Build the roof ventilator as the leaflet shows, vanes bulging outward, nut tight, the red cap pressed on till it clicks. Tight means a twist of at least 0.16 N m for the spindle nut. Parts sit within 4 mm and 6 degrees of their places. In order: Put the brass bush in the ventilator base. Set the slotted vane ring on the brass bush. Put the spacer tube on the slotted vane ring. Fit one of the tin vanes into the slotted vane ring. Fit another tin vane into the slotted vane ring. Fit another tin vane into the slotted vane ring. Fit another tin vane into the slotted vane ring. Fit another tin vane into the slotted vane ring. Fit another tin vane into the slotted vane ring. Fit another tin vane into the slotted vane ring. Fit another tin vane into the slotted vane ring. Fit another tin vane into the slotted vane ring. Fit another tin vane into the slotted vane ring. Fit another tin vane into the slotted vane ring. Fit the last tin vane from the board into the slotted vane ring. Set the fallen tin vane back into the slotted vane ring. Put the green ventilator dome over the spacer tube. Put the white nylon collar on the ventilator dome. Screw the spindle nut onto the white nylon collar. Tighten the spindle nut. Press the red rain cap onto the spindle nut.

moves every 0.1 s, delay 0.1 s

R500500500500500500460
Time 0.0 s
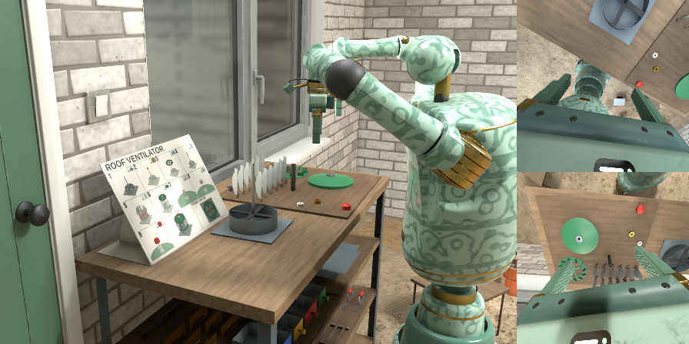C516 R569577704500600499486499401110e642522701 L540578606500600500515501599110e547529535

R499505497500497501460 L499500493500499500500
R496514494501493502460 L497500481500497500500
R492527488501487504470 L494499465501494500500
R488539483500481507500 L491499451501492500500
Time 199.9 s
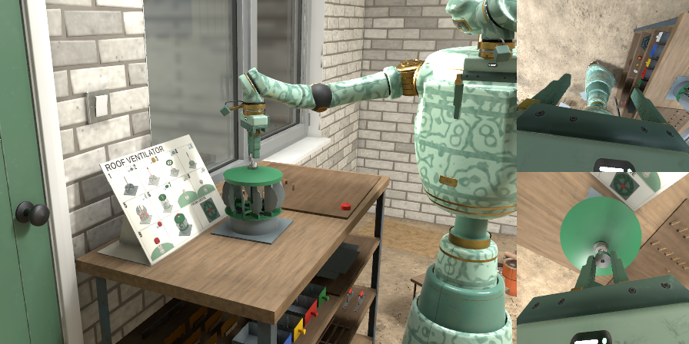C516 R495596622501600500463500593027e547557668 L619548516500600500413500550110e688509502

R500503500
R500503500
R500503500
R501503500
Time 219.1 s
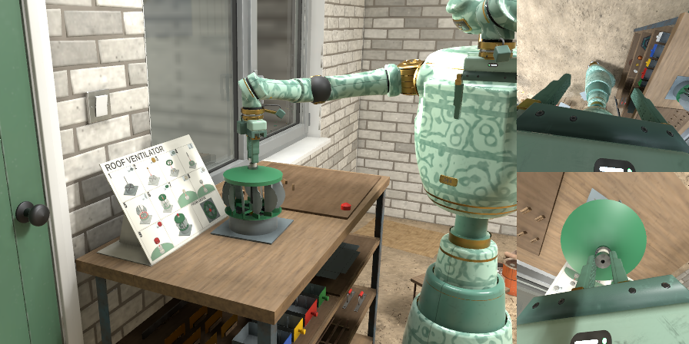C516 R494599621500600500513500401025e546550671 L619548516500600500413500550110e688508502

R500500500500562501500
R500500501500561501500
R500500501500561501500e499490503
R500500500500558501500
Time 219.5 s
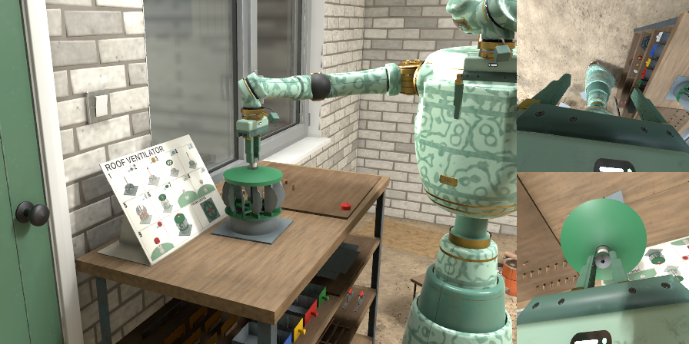C516 R494599621500600500440500420025e546549671 L619548516500600500413500550110e688508502

R500500500500537501500
hold
hold
hold
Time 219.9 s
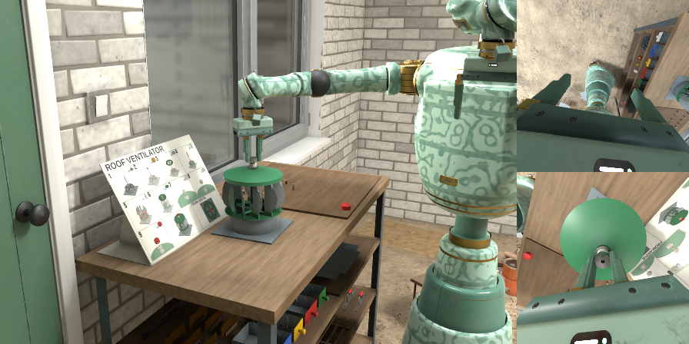C516 R494599621500600500407500463025e546546672 L619548516500600500413500550110e688509502

R500500501500476500512
R500500501500451500500
R500499500500439500500
R501499500500438500500
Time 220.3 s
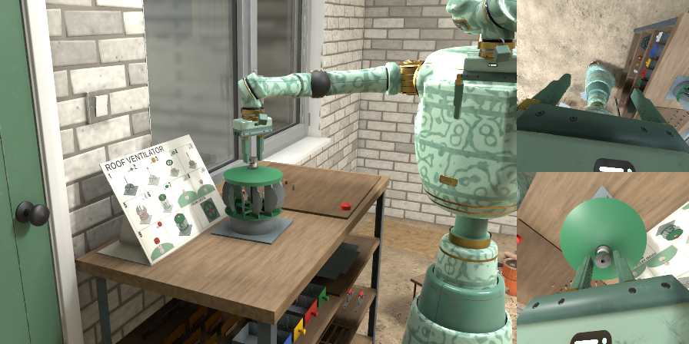C516 R494599621500600500432500427037e546548672 L619548516500600500413500550110e688509502

R501500500500438499500
R500500501500438499500
R500499500500439499500
R501500500500439500500
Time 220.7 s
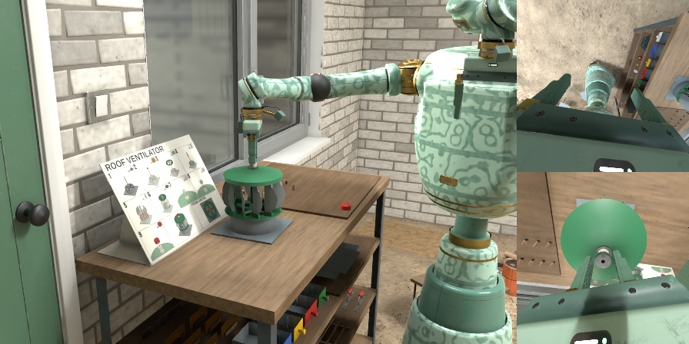C516 R494599621501600500515500401037e546551671 L619548516500600500413500550110e688509502

R501500500500439500500
R500500500500439500500
R500499500501439500500
R501500500501438499500
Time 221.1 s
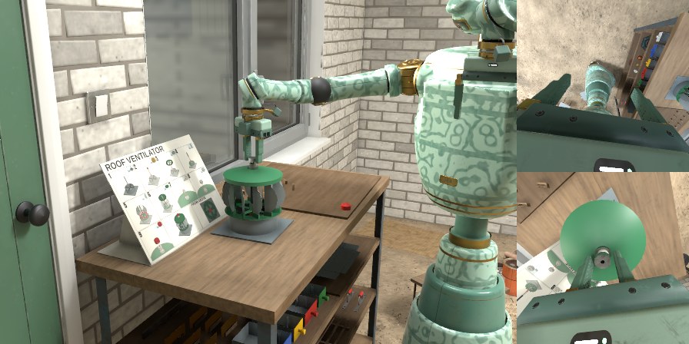C516 R494599621500600500580500440037e546553671 L619548516500600500413500550110e688509502

R501500500500438499500
R500499500500439499500
R500499501500438500500
R500500501500439500500
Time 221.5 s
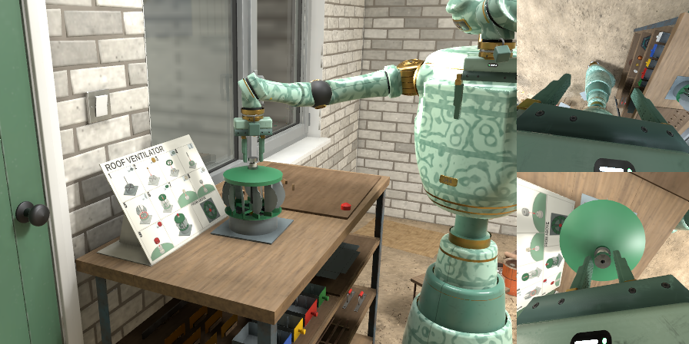C516 R494599621501600500594499535037e547556669 L619548516500600500413500550110e688509502

R501500500500439500500
R501500500500438499500
R500499500500439499500
R500499500500439500500
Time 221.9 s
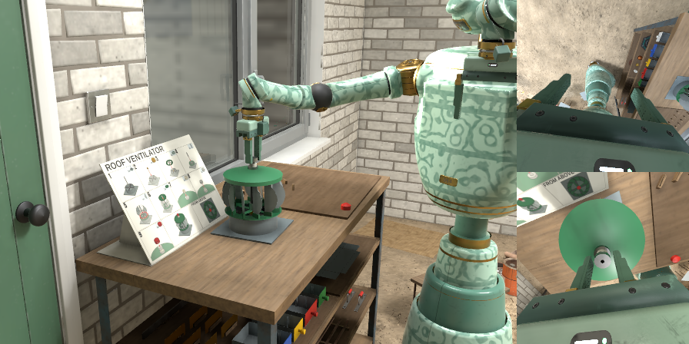C516 R494599621500600500542500591037e547557668 L619548516500600500413500550110e688509502

R501500500500439500500
R501500501500438500500
R500499500500438499500
R500499500500446499484
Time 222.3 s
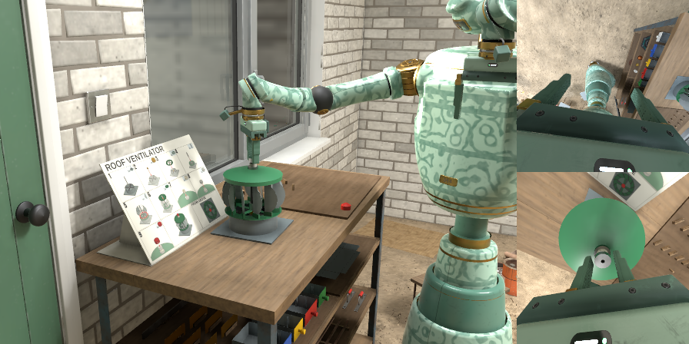C516 R494599621500600500446500584037e548560667 L619548516500600500413500550110e688509502

R500500500500488500500
R500500501500532501500
R501500500500555501500
R501500500500560501500
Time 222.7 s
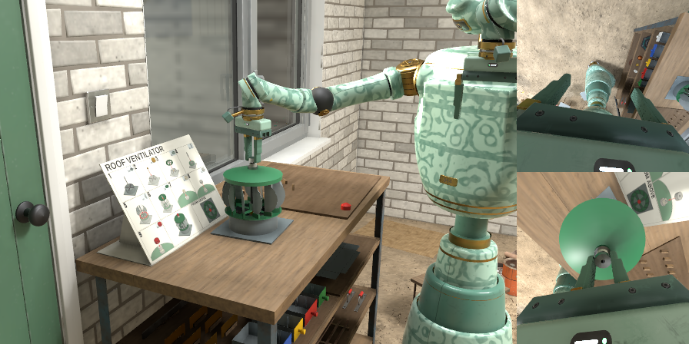C516 R494599621500600500446500584027e548559667 L619548516500600500413500550110e688509502

R501500500500560501494
R501500500500560501500
R501500500500560500500
R501500500500560500500
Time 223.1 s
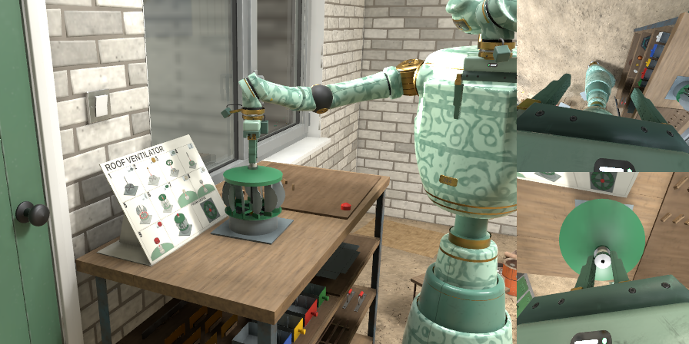C516 R494599621500600500529500596027e547558668 L619548516500600500413500550110e688509502

R501500500500560500500
R501500500500560501500
R500500500500560501500
R500500500500559501500
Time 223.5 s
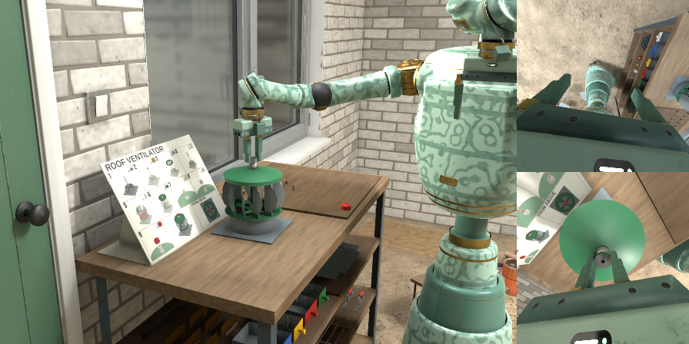C516 R494599621500600500587500549027e547556669 L619548516500600500413500550110e688509502

R500500500500559501500
R500500500500559501500
R500500500500560501500
R500500501500560501500e499492505
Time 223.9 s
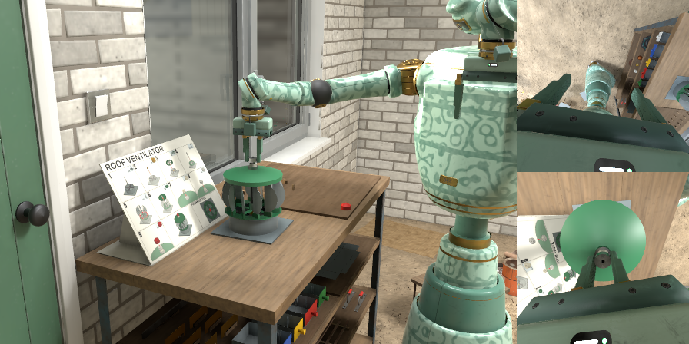C516 R494599621500600501590500457027e547553669 L619548516500600500413500550110e688509502

R500500501500560501500
R500500500500559501500
R500500500500559501500
R500500500500560501500
